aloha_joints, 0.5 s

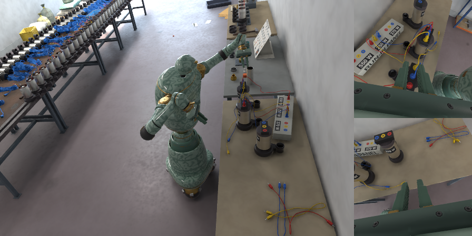R joints 106 83 -50 123 134 -109 59, 448 -348 386, 61 21 -77, 33 -94 0, 19. L joints 85 79 -32 107 155 -109 15, 450 338 388, 37 -59 -72, -84 -54 1, 19. Torso joints 245. Base. Camera 1117 -1447 1428, -49 62 -61, 85 51 -17
[1.486, 1.378, -0.551, 1.870, 2.700, -1.910, 0.270, 0.18, 1.853, 1.441, -0.872, 2.141, 2.344, -1.900, 1.032, 0.17, 0.245, 0.000, 0.000, 0.000]

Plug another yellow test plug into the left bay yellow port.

[1.552, 1.245, -0.592, 1.851, 2.698, -1.981, 0.328, 0.18, 1.853, 1.441, -0.872, 2.140, 2.344, -1.900, 1.032, 0.17, 0.245, 0.000, 0.000, 0.000]
